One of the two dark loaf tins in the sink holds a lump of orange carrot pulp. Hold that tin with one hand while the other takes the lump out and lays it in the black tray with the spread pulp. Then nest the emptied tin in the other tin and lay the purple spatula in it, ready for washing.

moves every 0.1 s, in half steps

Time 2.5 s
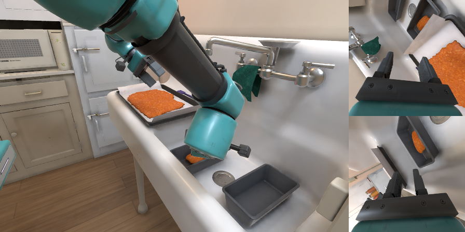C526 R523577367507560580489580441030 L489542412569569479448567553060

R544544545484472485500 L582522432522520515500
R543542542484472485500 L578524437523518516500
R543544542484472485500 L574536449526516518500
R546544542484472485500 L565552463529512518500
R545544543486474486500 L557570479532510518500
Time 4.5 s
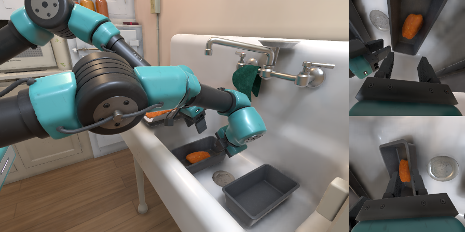C526 R547603390490581558543556429030 L524584399537592513449508586057

R507542521 L512562504499500504500
R504544524 L509568502498500506500
R500538523 L507566501496500505500
R499526517 L507564501497502508500
R498516512 L508560499497502508500
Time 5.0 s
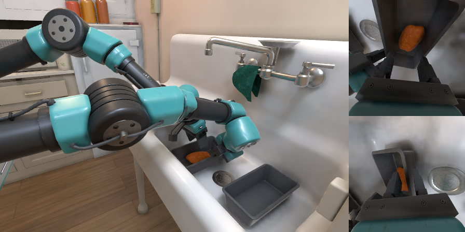C526 R548612396490581558543556429030 L527601399531594510450507586057

R498508506 L507550498498500506500
L504532501499500504500
L502514501
L500506500
hold
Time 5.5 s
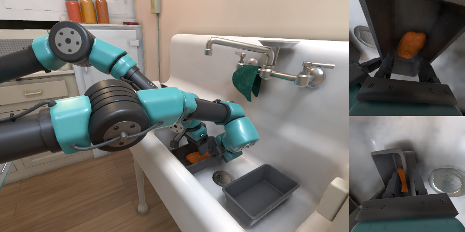C526 R548613396490581558543556429030 L527608399529595509450507586057

R500500500500500500470 L500500500
hold
hold
hold
hold
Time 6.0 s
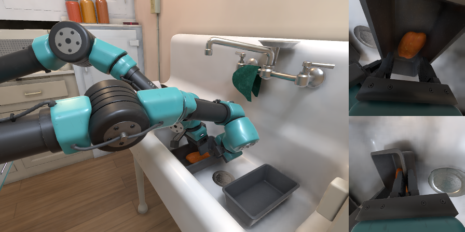C526 R548613396490581558543556429009 L528608399529595509450507586057

hold
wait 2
L499524502499498507505
L496546502499498514500
L497552500500500513500
L501540496501500506496
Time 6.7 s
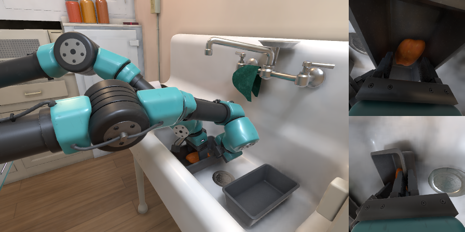C526 R548613396490581558543556429009 L527615399522597509449503586062

L505524491
L508508486
L507502488
L505500494500500497504
L499500504
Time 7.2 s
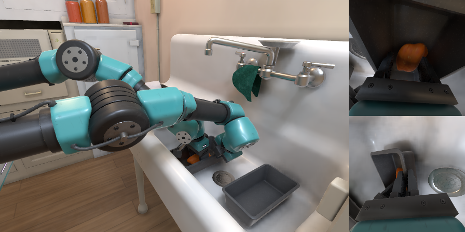C526 R548613396490581558543556429009 L528618397522597510448503586062

L495502509500500500500
L495510509
L498518503
L500520500
L501518498
